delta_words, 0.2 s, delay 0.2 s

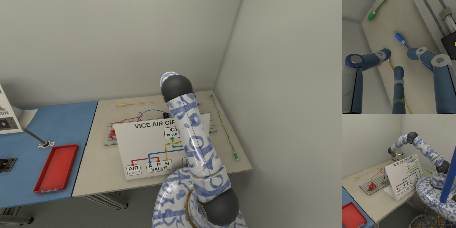R 132 652 671, 58 73 35, -63 68 -38, 31, tips 0 -24 147, 21 12 147, -21 12 147. Base. Head -8 50. Camera 736, 0 77 64, 100 0 0

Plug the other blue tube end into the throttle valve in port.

R right 10 down 6 away 6 cw 1 open 1t500499500i500500499m500501500 B500500500 E500500
